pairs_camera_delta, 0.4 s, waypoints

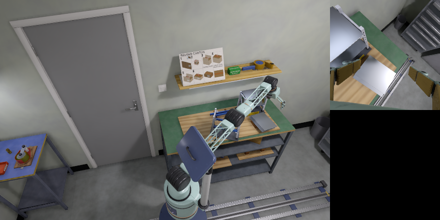R 1040 -49 2021, 41 57 71, 67 34 -66, 169. Base. Camera 1678, -8 -73 -68

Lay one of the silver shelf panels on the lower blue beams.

position x=-13 y=+46 z=+45 rotation rx=-4.0 ry=-22.8 rz=-14.4 | base forward=+0 left=+0 turn_left=+0.0
